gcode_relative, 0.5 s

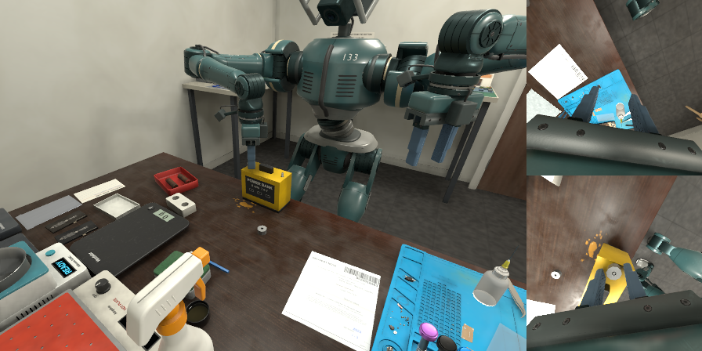R 420 -87 116, 0 0 -100, -80 -59 0, 31. L 403 323 232, 0 0 -100, -76 65 0, 50. Base. Camera 950 316 436, -72 -49 -48, -57 82 0

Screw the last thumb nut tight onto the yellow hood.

T1 G91 G1 X20.0 Y18.8 Z31.4 A-0.2 B0.0 C33.8 S32.9
